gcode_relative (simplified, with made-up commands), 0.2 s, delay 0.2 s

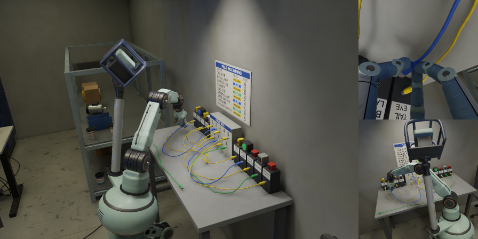R 485 449 70, 27 22 -94, -16 97 18, 5, tips 0 -22 145, 3 0 145, -6 2 147. Base. Camera -453 -1409 937, 41 84 -37, 88 -46 -7

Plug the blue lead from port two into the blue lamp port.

G91 G1 X18.7 Y-2.4 Z-8.1 A0.2 B0.1 C-0.4 S22.8
